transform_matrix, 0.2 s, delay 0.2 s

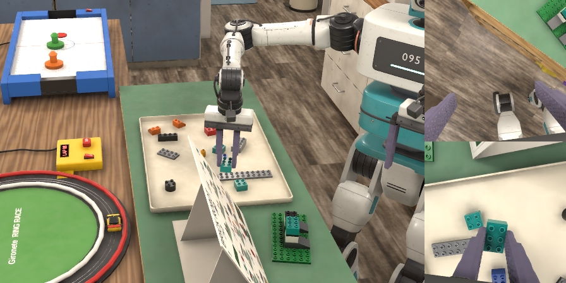R 443 -364 87, 0 -1 -100, 48 -88 1, 30. L 414 151 253, 0 0 -100, 0 -100 0, 128. Base. Camera 1664 483 1042, -69 -51 -51, -60 80 2
right matrix: 0.876 0.483 0.003 0.443 0.483 -0.876 -0.007 -0.364 -0.001 0.008 -1.000 0.087; gripper: 0.030
left matrix: 1.000 0.001 0.000 0.414 0.001 -1.000 0.001 0.151 0.000 -0.001 -1.000 0.253; gripper: 0.128
base: 0.000 0.000 0.000

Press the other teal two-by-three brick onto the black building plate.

right matrix: 0.863 0.506 0.001 0.466 0.506 -0.863 0.005 -0.267 0.003 -0.004 -1.000 0.098; gripper: 0.000
